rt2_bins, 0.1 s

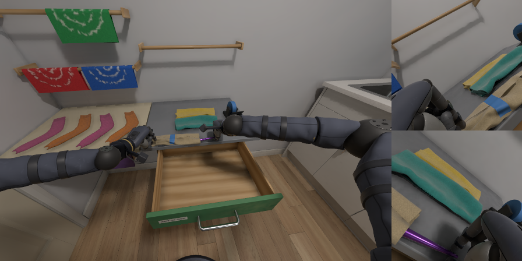R 628 -101 816, 17 2 -98, 98 9 18, 1, tips 16 36 124, 15 61 128, 6 44 65, -10 42 58, -22 41 52. L 576 190 849, 55 -23 -81, -79 18 -59, 0, tips 21 -44 80, 17 -46 124, 7 -43 75, -10 -40 66, -22 -39 60. Base. Head 0 39. Camera 136 0 1257, 78 0 -63, 0 -100 0

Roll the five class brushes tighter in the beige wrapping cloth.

0 128 128 128 128 128 128 213 127 127 128 128 128 128 128 129 130 128 127 131 129 127 130 128 128 128 128 128 128 255 128 128 128 128 128 128 128 128 128 128 128 128 128 128 128 128 128 128 128 128
